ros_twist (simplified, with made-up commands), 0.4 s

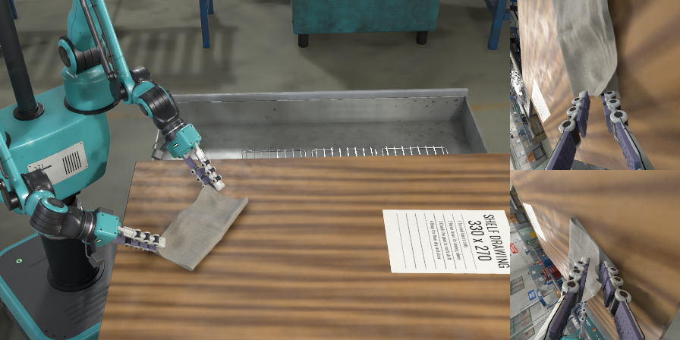R 671 -22 180, 32 75 -58, -66 -27 -71, 20. L 597 208 183, 70 14 -70, -65 -27 -71, 20. Camera 1751 -562 1356, -61 48 -63, 64 77 -3

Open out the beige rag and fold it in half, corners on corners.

right_twist: {linear: {x: -0.018, y: -0.056, z: 0.045}, angular: {x: 0.00, y: 0.00, z: 0.00}}
right_gripper: {position: 0.027}
left_twist: {linear: {x: -0.059, y: 0.003, z: 0.045}, angular: {x: 0.00, y: 0.00, z: 0.00}}
left_gripper: {position: 0.027}
